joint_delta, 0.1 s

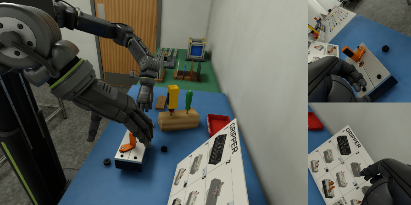R joints 66 70 -53 98 77 -69 10, 555 -361 348, 0 0 -100, 97 26 0, 81, tips 13 -10 103, 18 89 104, 3 90 105, -11 90 102, -24 88 86. L joints 71 28 -92 82 102 -48 -47, 510 15 143, 0 0 -100, 0 100 0, 14, tips 13 -27 103, 20 -55 105, 5 -54 104, -8 -34 55, -18 -33 49. Torso joints 877. Base. Camera 653 -596 570, -13 85 -51, 99 16 3

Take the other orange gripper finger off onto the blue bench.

R499501500501500501501500t500500500i500500500m500500500r500500500l500500500 L537427492488481499582507t500505501i500499500m500498501r500500501l500499501 B500500500
